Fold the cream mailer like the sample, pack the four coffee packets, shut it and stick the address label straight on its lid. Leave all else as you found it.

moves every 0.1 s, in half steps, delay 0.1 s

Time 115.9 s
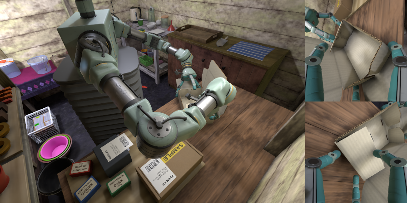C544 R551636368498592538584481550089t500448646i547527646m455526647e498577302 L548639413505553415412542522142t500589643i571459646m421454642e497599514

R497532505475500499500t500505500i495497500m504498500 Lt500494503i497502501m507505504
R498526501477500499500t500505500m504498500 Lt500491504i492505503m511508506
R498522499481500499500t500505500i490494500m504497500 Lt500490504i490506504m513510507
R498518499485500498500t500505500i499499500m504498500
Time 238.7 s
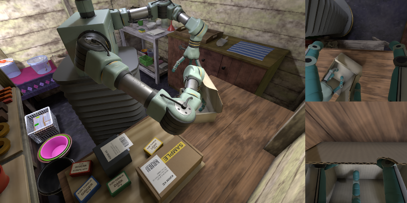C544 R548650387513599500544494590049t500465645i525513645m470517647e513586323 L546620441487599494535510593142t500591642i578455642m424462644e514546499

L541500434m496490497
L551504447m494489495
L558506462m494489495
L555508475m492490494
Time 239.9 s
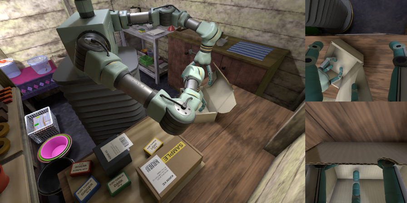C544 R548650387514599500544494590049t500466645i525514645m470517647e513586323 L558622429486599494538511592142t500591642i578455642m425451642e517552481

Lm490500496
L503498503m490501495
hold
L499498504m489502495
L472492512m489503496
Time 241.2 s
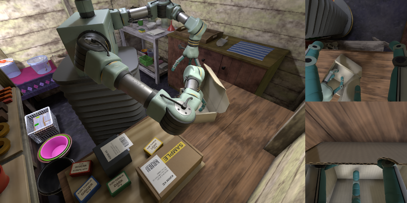C544 R548650387513599500544494590049t500466645i525514645m470517647e513586323 L546620447486599494537511592142t500591642i578455642m418456640e513546506

hold
hold
hold
hold
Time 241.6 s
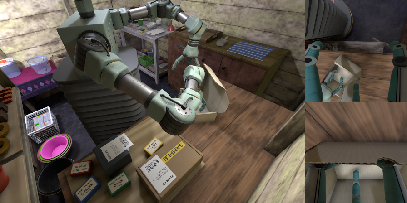C544 R548650387513599500544494590049t500466645i525514645m470517647e513586323 L546620448486599494537511592142t500591642i578455642m421455641e512546506

R499480502 L473498500t500496502i497502502m503501502
R498442501 L444498496t500495503i496502503
R494408500 L428500490499498498500
R488386495 L426498484499492498500t500493503i494504503m506503504
R481396485500494500500t500499501i502501500m499501500 L440500474501484496500t500497502i496503503m508504504
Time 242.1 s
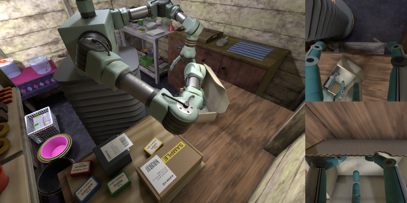C544 R548642387514599501544493590053t500465646i529517647m470517647e514579321 L539621447487599494536511593142t500586644i575457644m424456643e511544509

R480414475501490502500t500497501i503502500m497502500 L456502465501478496500t500494502i493504502m509505503
R486438458499484504500t500493500i506504500m494504500 L472504456502472493500t500492501i493504501m507504501
R491458448502480506500t500497500i503502500m496502500 L484506453502470493500t500491500i495503500m505503500
R493470440500476506500t500492500i507504500m493504500 L488506451502468493500t500493500i496502500m504503500
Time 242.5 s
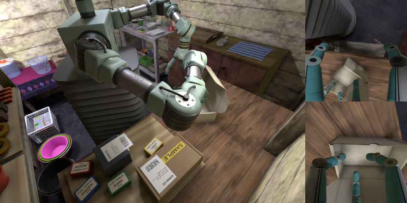C544 R546629383513599502539493592062t500460647i533520647m467520647e512572315 L533621441490599493525509596137t500577647i566462647m434462647e512542506

R492476438502476506500t500497500i504502500m496502500 L488506451502468493500t500495500i496502500m504503500
R491476436500474506500t500491500i508504500m492504500 L488504451500468494500t500496500i496502500m504503500
R492478438500476506500t500497500i503502500m497502500 L486504452502468491500t500495500i493504500m504502500
R496480437500476506500t500491500i508504500m492504500 L486504452502468491500t500493500i496502500m504502500
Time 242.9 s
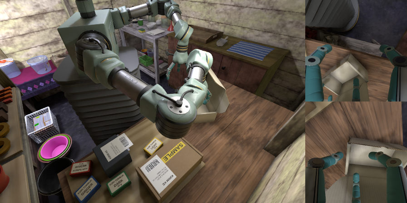C544 R545626373509600504526494596076t500453647i540523647m460523647e506569308 L531622433495600493508507599125t500570647i562464647m439465647e513540500

R501482439501476504500t500497500i504502500m497502500 L488504451502468491500t500492500i493504500m504502500
R507488439502476506500t500491500i508505500m492505500 L490504451500468494500t500493500i496502500m504502500
R511492440502476506500t500497500i503502500m497502500 L494504452500468494500t500494500i493504500m508504500
R515494444500476506500t500491500i508505500m492505500 L503504453502468493500t500494500i496502500m505502500
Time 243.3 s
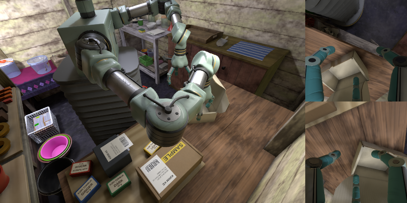C544 R545623363505600505514494599091t500446647i546527647m454527647e501568302 L530624425500600494491506599110t500561647i555468647m444468647e515538492

R517496445499474504500t500496500i504502500m496502500 L509506453502470491500t500494500i493504500m507504500
R519496444499474504500t500491500i508505500m492504500 L516506456502470491500t500494500i496503500
R519496444500476506500t500497500i503502500m497502500 L520506456502468491500t500495500i493504500m507505500
R520496446500476506500t500492500i508504500m492504500 L522504456502468493500t500495500i496503500m504503500
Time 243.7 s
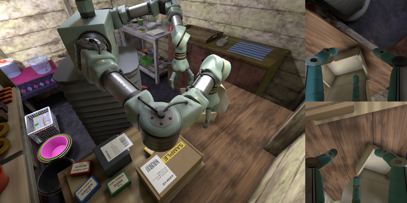C544 R548623354502600506500494600106t500438647i553531647m447530647e498567300 L532625418505600496475506597095t500554647i549472647m451472647e515536482

R521496450500476506500t500498500i502501500m498501500 L524504455502468493500t500494500i493504500m507504500
R522496454501476504500t500491500i508504500m492504500 L524504455502468491500t500494500i496502500m505502500
R523496458501476504500t500498499i502501499m498501499 L525504457502468491500t500491500i493504500m507504500
R525496463501476504500t500490499i508505499m492505499 L527506459502468491500t500496500i496502500
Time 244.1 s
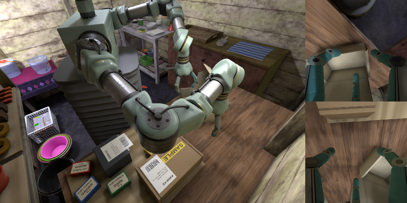C544 R552623346497600506487493599120t500432647i559534647m441534647e497567299 L537626411510600498459506591081t500547647i543476647m458475647e515536472

R526494469500476506500t500498500i502502500m498502500 L530506462500470492500t500495500i493504500m507504500
R527494473500476506500t500493501i508505500m491505500 L544514472500478494500t500495500i496502500m504503500
R530494474500474506500t500499500i501501500m499501500 L554518484t500495500i496503500m504502500
R529494473499474504500t500494501i507504500m493504500 L544516495t500496500i496503500m504502500
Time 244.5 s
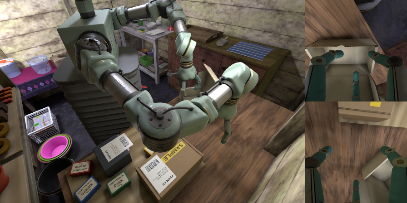C544 R556623340493600506475492596135t500425647i565538647m434538647e500568302 L542628405514599501446507584066t500540647i537479647m464479647e515539465

R527494473501474504500t500497500i502501500m498501500 L527508500500498500500t500497499i496503499m504502499
R527494473499476504500t500491497i509505497m491505497 Lt500490497i488507497m512507497
R525492472500476506500t500496499i502501500m498501500 Lt500498500i497501500m502501500
R526494474500476506500t500489495i509505495m492505495 Lt500502501i501499501
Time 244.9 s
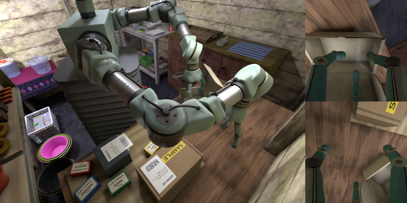C544 R561623336490599505462491592142t500419646i571541646m429541646e503568305 L548629405513599501444507583050t500533645i529484645m471483645e515541464

R526494474502478506500 Lm496498502
R518494482501484502500 L497498503
R510494491
R501496498500496500500
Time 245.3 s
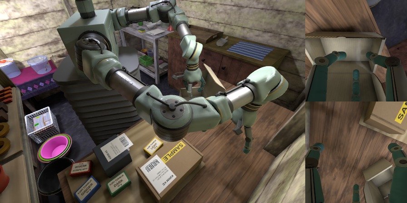C544 R565622332486599505452489587142t500410642i578545642m423545642e506568308 L548629405513599501444507583057t500537647i532482647m468482647e515541464

R498496501m499500500
hold
R497496503
hold
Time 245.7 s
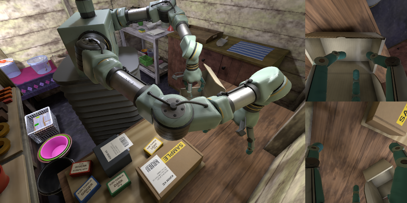C544 R566622331486599505451489586142t500409642i578545642m422545642e506568308 L547629405514599501444507583057t500537647i532482647m468482647e515541464

hold
L496496501
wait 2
R503496512 L494520502t500497499i497502499m504502499
R508496521498502499500 L492544502499502498500t500494499i492504498m508505498
R511496522 L492574502t500498499i497501499m503502499e507574496
L495588504t500501501i501499501m498499501
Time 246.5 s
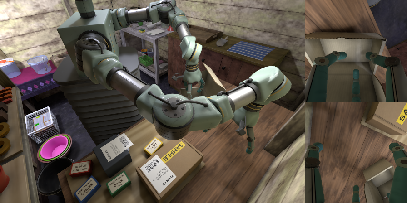C544 R567622333486599504451489587142t500409642i578545642m422545642e508568309 L547633404514599501445507583048t500533646i528484646m473484646e516545464

L497590503m496498501
R497496503500500500500 L499580502t500502501i503498501m496498501e500582492
R496496501e505510509 L498562501i502499500e498568494
L496546501m499499500
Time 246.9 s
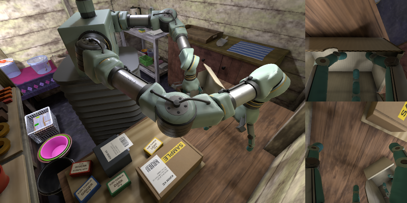C544 R567622334486599504452490587142t500409642i578545642m422545642e508568310 L547647405514599501445507583054t500535647i530482647m470483647e516557463

L497528503
L497518503500500500500
Lt500501500
hold
